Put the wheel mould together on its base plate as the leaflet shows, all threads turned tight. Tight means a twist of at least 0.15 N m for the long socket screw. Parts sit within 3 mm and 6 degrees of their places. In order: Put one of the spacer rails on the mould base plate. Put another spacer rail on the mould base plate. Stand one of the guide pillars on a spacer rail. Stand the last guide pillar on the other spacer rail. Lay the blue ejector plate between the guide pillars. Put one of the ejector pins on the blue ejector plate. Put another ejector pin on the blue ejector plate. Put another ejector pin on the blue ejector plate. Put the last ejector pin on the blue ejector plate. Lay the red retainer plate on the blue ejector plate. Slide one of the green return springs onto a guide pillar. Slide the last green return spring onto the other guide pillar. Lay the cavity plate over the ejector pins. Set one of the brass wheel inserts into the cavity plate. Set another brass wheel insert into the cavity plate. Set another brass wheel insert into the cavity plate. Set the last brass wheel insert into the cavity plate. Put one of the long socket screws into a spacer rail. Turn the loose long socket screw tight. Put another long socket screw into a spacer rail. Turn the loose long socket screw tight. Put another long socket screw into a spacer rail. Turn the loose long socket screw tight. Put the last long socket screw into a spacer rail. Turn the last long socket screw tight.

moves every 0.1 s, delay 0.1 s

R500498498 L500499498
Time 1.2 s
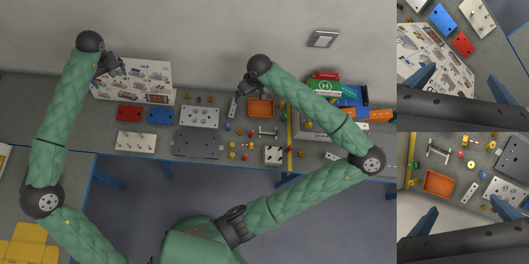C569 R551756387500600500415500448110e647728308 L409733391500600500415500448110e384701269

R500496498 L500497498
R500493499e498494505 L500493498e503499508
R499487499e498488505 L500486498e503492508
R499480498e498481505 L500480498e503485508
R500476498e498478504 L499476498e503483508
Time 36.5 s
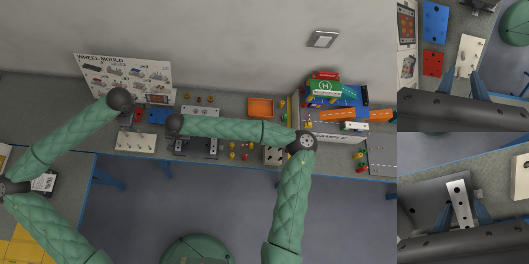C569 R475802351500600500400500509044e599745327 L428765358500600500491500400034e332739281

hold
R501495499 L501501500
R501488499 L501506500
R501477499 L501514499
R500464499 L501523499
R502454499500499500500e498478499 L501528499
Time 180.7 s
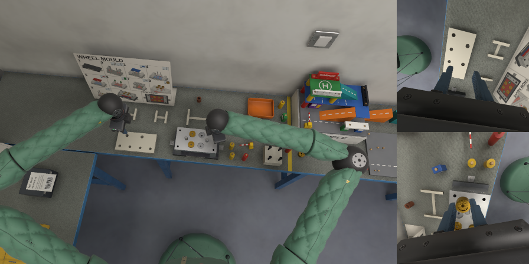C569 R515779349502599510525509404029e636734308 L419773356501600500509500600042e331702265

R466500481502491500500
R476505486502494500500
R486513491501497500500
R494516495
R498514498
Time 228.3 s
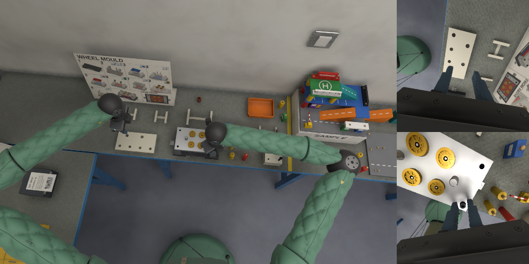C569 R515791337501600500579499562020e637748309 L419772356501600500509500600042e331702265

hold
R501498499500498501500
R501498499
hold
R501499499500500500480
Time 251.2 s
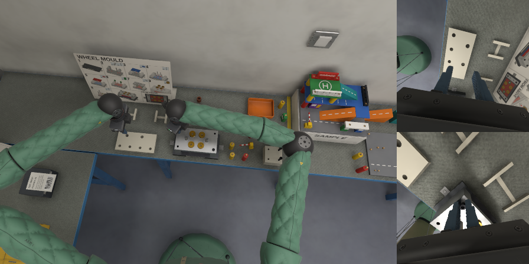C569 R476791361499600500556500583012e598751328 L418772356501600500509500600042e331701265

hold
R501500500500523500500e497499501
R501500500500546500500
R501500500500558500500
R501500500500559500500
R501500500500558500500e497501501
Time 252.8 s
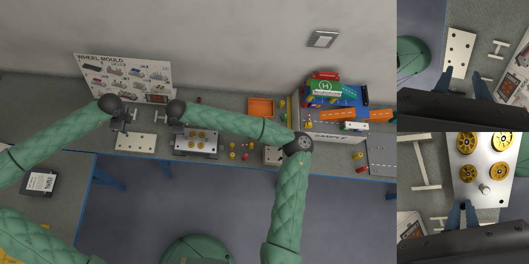C569 R476791361500600500495500400012e598750328 L419772356501600500509500600042e331702265

R501500500500560500500
R501500500500559500500e497502501
R501500500500558500500
R501500500500559500500
R501500500500559500500e497502501
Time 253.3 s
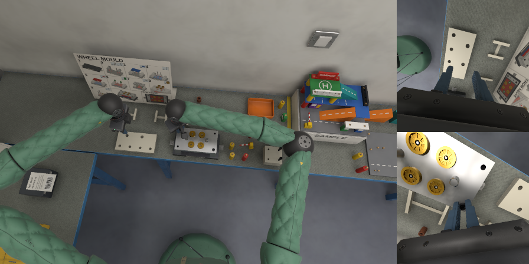C569 R476791360500600500411500454012e597750328 L419772356501600500509500600042e331702265

R501500500501558500500
R501500500501559500500
R501500500501559500500
R501500500500559500500e497502501
R501500500500558500500
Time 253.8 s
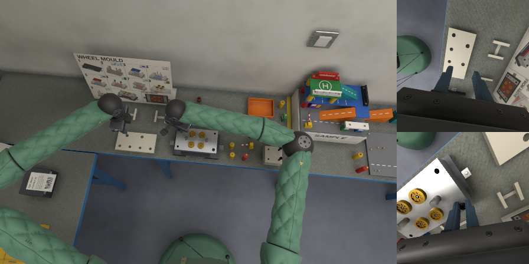C569 R476791360500600500416500554012e597750328 L419772356501600500509500600042e331702265

R501500500501555500500
R501500500501535500500
hold
R501500500500503500500
hold
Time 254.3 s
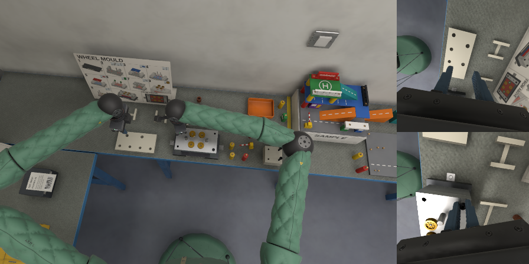C569 R476791361500600500472500596012e597750328 L419772356501600500509500600042e331702265

hold
R501500500500500500510
R501500500500500500508
hold
hold
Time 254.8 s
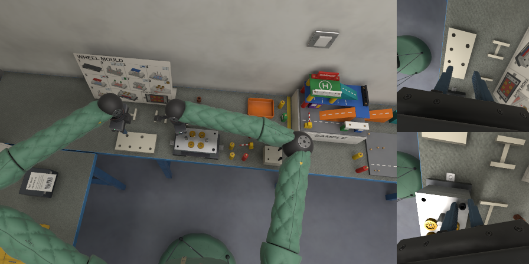C569 R476792361500600500473501596022e597750328 L419773356501600500509500600042e331702265

R501499498501497500500
R501499498500477500500
R501499499500456500500e497501501
R501499499500444500500
R501498498500444500500
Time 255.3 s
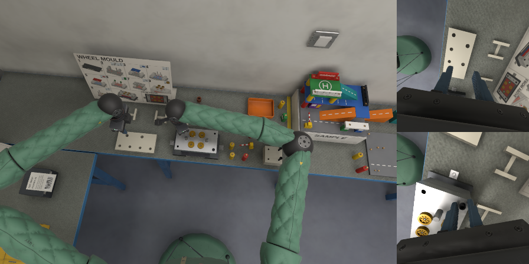C569 R476792361500600500444500583020e597750328 L419772356501600500509500600042e331702265

R501498499500442500500e497502501
R501498499500442500500
R501498499500442500500
R501499498500442500500
R501498499500443500500e497501501
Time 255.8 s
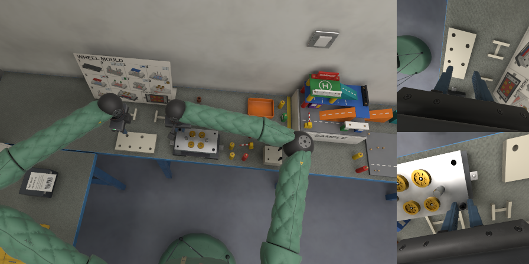C569 R476791361500600500400500495020e597750328 L419772356501600500509500600042e331701265

R501498499500442500500
R501497499500442500500
R501498499500442500500
R501498499500442500500e497500501
R501498499500443500500
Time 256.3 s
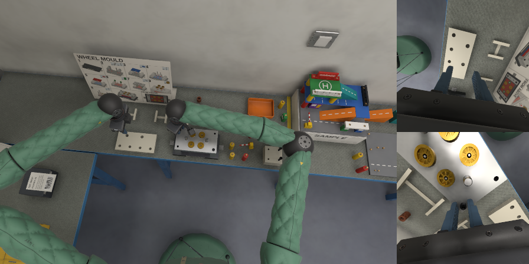C569 R476791361500600500454500411020e598751328 L419772356501600500509500600042e331701265

R501497499500443500500
R500499498500443500500
R500499499500443500500e497501501
R501498499500443500500
R501497499501442500500
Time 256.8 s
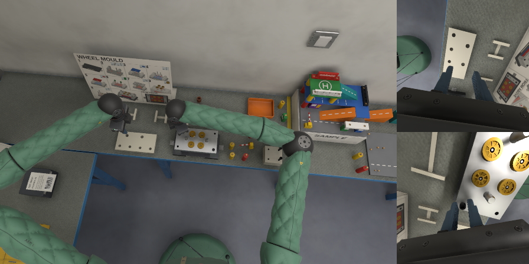C569 R476791360500600500551500414020e597750328 L419772356501600500509500600042e331701265

R501498499501443500500
R501498499500442500500e497502501
R501498499500443500500
R501498499500443500500
R501498499500442500500e497502501
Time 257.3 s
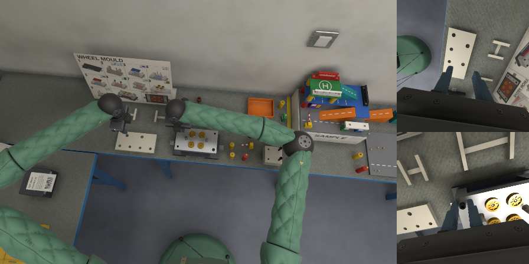C569 R476791361500600500600500500020e597750328 L419773356501600500509500600042e331701265

R501498499500443500500
R501498499500447500500
R501499498500465500500
R501499499500486500500
hold
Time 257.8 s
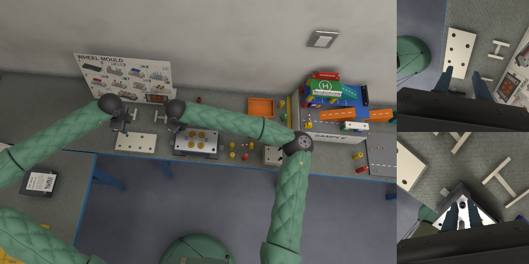C569 R476791360500600500561500580020e597750328 L419772356501600500509500600042e331701265

R500498499
hold
hold
R501499499500501500480
hold
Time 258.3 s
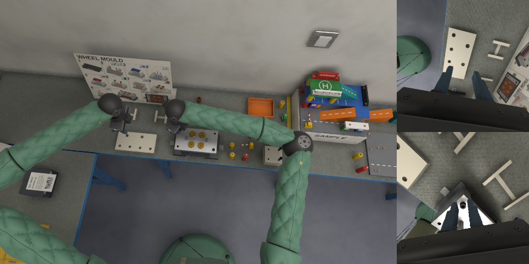C569 R476791360501600500559500581020e597750328 L419772356501600500509500600042e331701265

hold
hold
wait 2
R501498499500512501500
R501498499500534501500e497500501
R501498499500551500500
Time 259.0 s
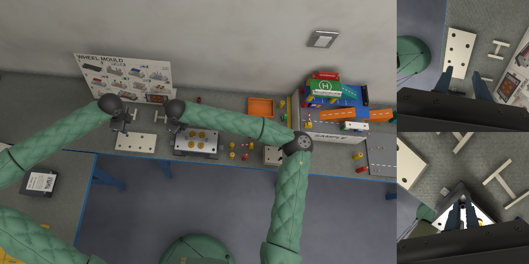C569 R476791360500600500564500577012e597750328 L419772356501600500509500600042e331701265

R501498499500557500500
R501497499500557500500
R501497499500557500500e497500501
R501497499501557500500
R501497499501558500500
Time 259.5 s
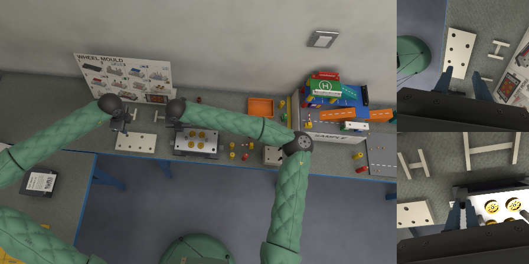C569 R476791360500600500600500490012e597750328 L419772356501600500509500600042e331701265

R501497499500557500500
R501497499500559500500e497501501
R501497499500558500500
R501497499500558500500
R502497499500557500500e497502501
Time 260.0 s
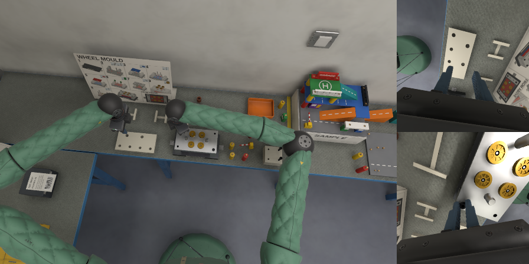C569 R476791360500600500541500409012e598750328 L419772356501600500509500600042e331701265

R502497499500558500500
R502496499500558500500
R501496499500558500500e497502501
R501496499500558500500e497499501
R501496499500559500500e497499501
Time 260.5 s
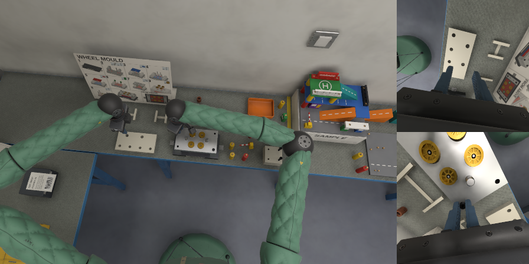C569 R476791361500600500443500418012e598750328 L418773356501600500509500600042e331701265

R501496499500557500500e496501502
R501496499500557500500e496502501
R501496499500558500500e496502501
R501496499500557500500e496502502
R501496499501557500500e497502501
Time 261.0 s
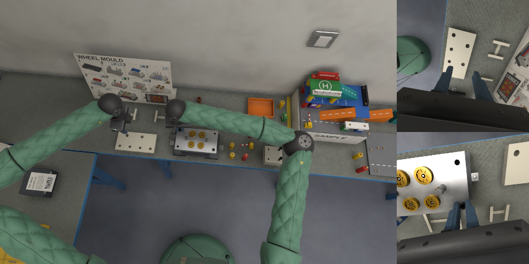C569 R476791361500600500400500508012e598749328 L419772356501600500509500600042e331701265

R501496499501559500500e497502501
R501496499500558500500e497503501
R501496499500559500500e496503502
R501496499500546500500e496502502
R501496499500524500500
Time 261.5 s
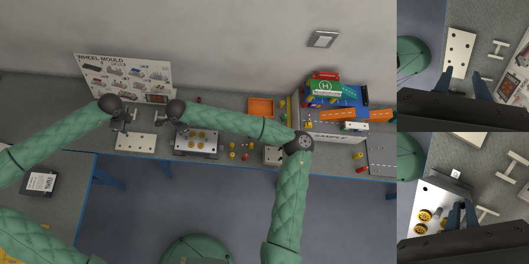C569 R476791361500600500456500590012e597749328 L419772356501600500509500600042e331701265

hold
hold
hold
R501496499501500500510
R501496499501500500508
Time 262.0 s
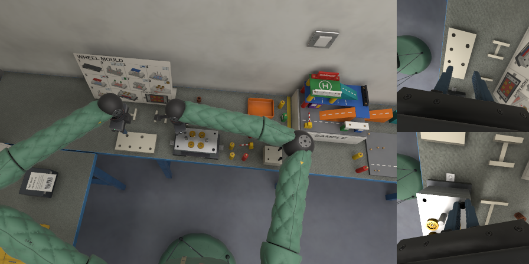C569 R476791361500600500476500597012e597749328 L419773356501600500509500600042e331701265

hold
hold
R501500499500487500500
R501500499500465500500
R501499499499449500500e497504502
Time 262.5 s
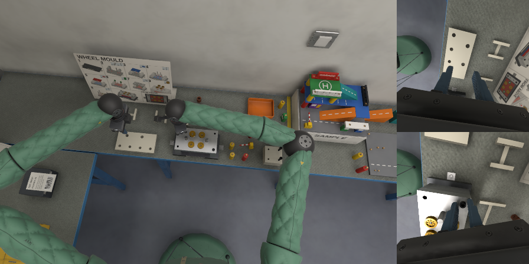C569 R476790361500600501464500593020e598749328 L419773356501600500509500600042e331701265

R501498498499442500500
R501498499500442500500
R501499499500441500500e498503501
R501499499500442500500
R500498499500442500500
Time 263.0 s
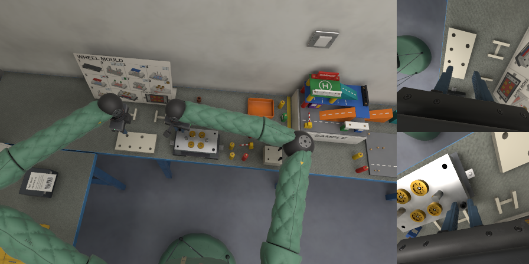C569 R477790360500600500402500518020e598749328 L419772356501600500509500600042e331701265

R500499499500442500500e497504501
R501498499500442500500
R501498499500442500500
R501499499500442500500e497503501
R501499499500442500500
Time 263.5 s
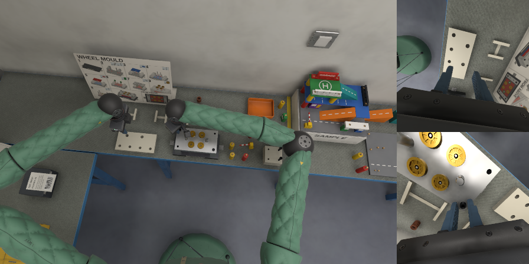C569 R476791360500600500435500424020e597750328 L419772356501600500509500600042e331701265

R501498499500443500500
R501499498500442500500e497503501
R501498499500442500500
R501498499500442500500
R500499499500442500500e497503501
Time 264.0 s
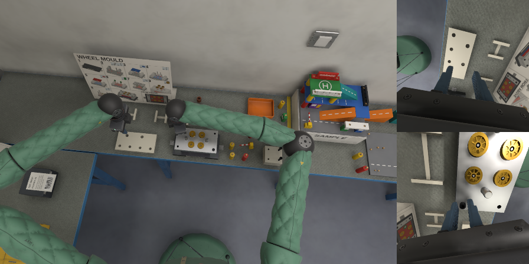C569 R476790360500600500532500405020e598749328 L419772356501600500509500600042e331701265

R501499499500442500500
R501498499500442500500
R501498499500441500500
R501498499500443500500e497501501
R501499499500442500500
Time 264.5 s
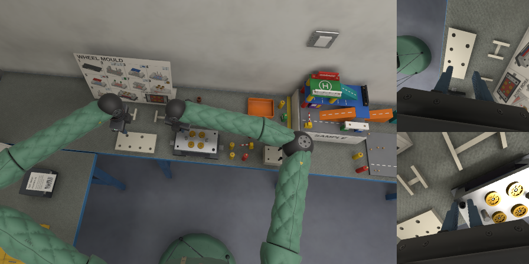C569 R476790360500600500598500481020e597750328 L419772356501600500509500600042e331701265

R501498499500443500500
R501499499500443500500e497503501
R501498499500442501500
R501498499500455501500
R501499499500476500500
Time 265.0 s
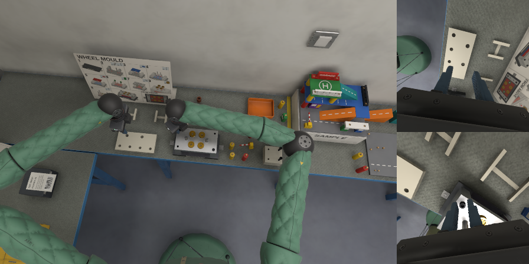C569 R477791360500600500563500577020e598750328 L419772356501600500509500600042e331701265

hold
hold
hold
R500498499500501500480
hold
hold
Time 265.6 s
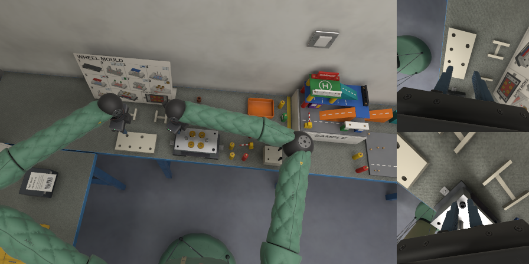C569 R476791360500600500558500581015e597750328 L419772356501600500509500600042e331701265

R501498499
R501498499500512501500
R501498499500534501500e497500501
R501498499501551500500
R501498499501556500500
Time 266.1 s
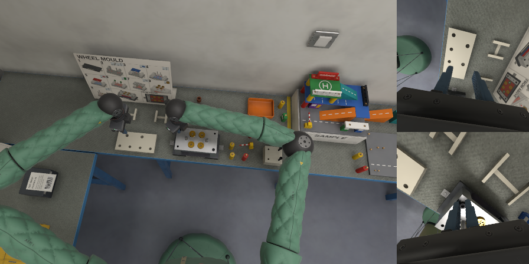C569 R476791360500600500575500566012e598750328 L419773356501600500509500600042e331701265

R501497499500558500500
R501497499500558500500e497501501
R501497499500557500500
R501497499500557500500
R501497499500559500500e497502501
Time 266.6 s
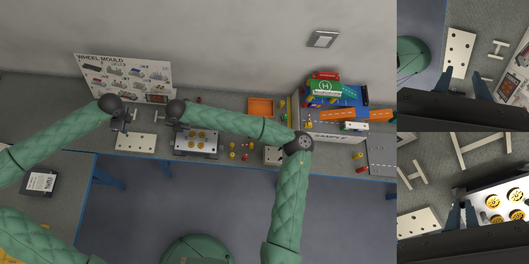C569 R476791360500600500596500471012e598750328 L419772356501600500509500600042e331701265

R501497499500558500500
R502497499500557500500
R502497499500558500500e497502501
R502497499500558500500
R502497499500558499500
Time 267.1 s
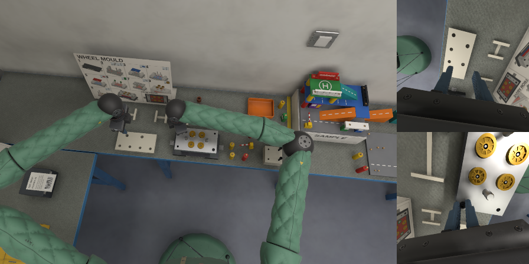C569 R476791361500600500523500403012e598750328 L418773356501600500509500600042e331701265

R502497499500558499500e495500502
R502496499500558500500
R502496498500557500500
R502496498500557500500e496501502
R502496498500558500500e496499501
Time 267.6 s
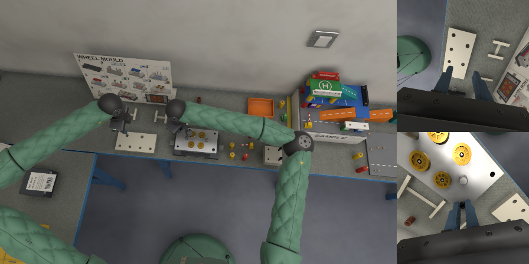C569 R476791361500600500427500431012e598750328 L419773356501600500509500600042e331701265

R502496498500559500500e496500502
R502496498500558500500e495502502
R501496498500557500500e495502502
R501496498500558500500e495502502
R501496498500558500500e496502501
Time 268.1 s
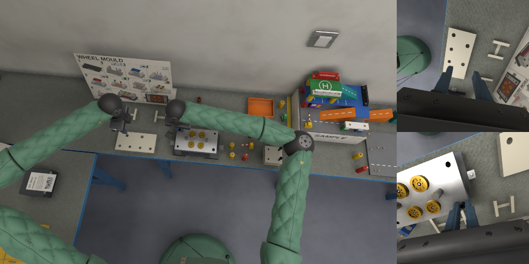C569 R476791361500600500404500528012e598749328 L419772356501600500509500600042e331701265

R501496498500558500500e496503502
R501496498500558500500e496502501
R501496498500546500500e497502501
R501496498500524500500e497502501
Re497503501
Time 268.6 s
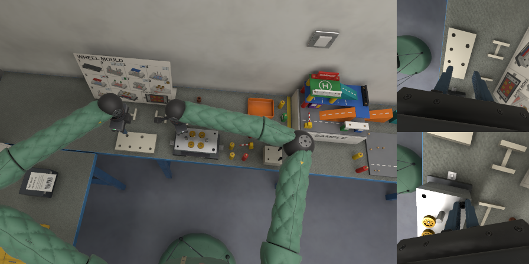C569 R476791361500600500470500595012e598749328 L419773356501600500509500600042e331701265

hold
hold
R501496499500499500510
R501496499500499500508
hold
hold
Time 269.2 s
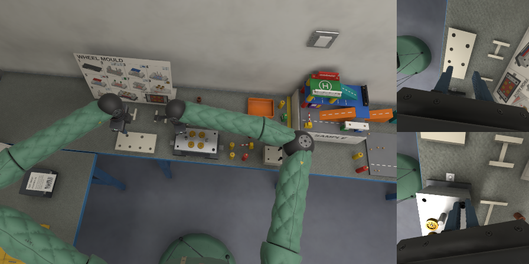C569 R476791361500600500475500597019e598749328 L419772356501600500509500600042e331701265

R501500499500488500500
R501500499500466500500
R501499499499448500500e496504502
R501498499499443500500
R501498499500442500500e496502502
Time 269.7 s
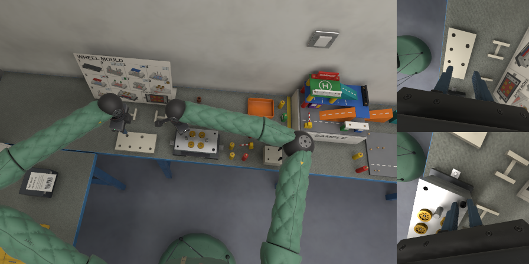C569 R476790361500600500438500579020e598749328 L419773356501600500509500600042e331701265

R501499499500442500500
R501498499500442500500
R500499499500442500500e497504501
R500499499500443500500
R501498499500441500500e497501501
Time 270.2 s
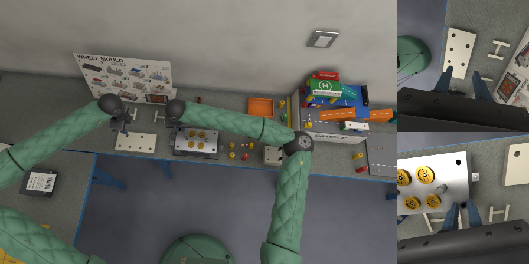C569 R476790361500600500401500487020e597750328 L419773356501600500509500600042e331701265

R501498498500442500500
R501498499500442500500
R501499499500442500500e497504501
R501499499500443500500
R501498499500441500500
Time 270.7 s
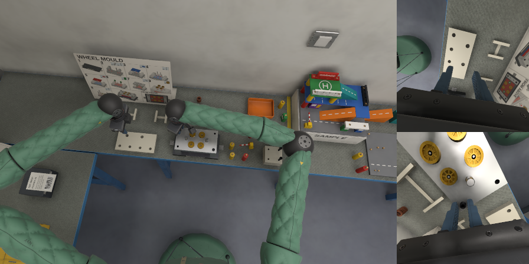C569 R476791360500600500461500408020e597750328 L419773356501600500509500600042e331701265

R501499499500442500500e497502501
R501498499500442500500
R501498499500441500500
R500499499500441500500
R501499499500442500500e497501501
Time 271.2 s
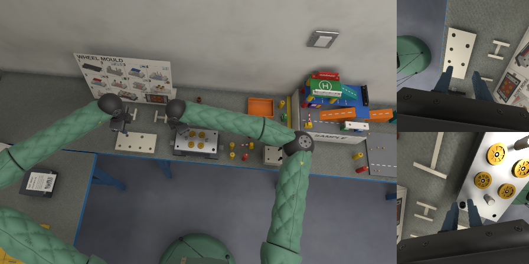C569 R476790360500600500560500420020e598750328 L419772356501600500509500600042e331701265

R501498499500442500500
R501498499500442500500
R501499499500442500500
R501499499500442500500e497502501
R501498499500442500500
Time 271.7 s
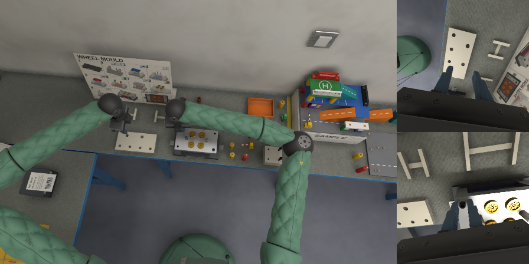C569 R476791360500600500599500512020e597750328 L419772356501600500509500600042e331701265

R501498499500443500500
R501499499500454501500
R501499499500477501500
hold
hold
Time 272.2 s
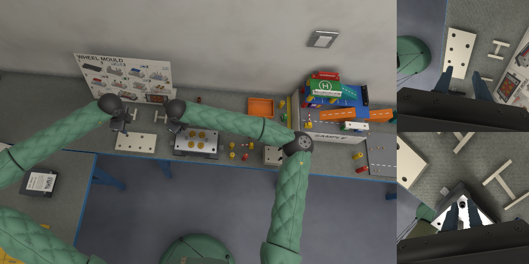C569 R477791361500600500558500581020e598751328 L419772356501600500509500600042e331701265

R500498498500501500480
hold
hold
hold
hold
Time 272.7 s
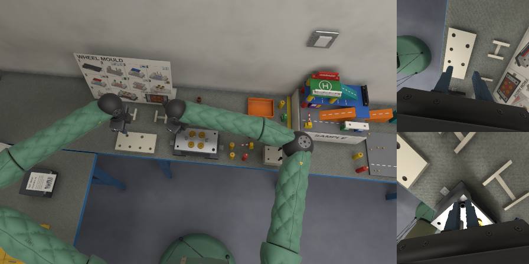C569 R476791360500600500558500581012e597751328 L419772356501600500509500600042e331701265

hold
R501499499500503500500
R501498499500523500500e497498501
R501498499500544500500
R501498499500555500500
R501498499500558500500
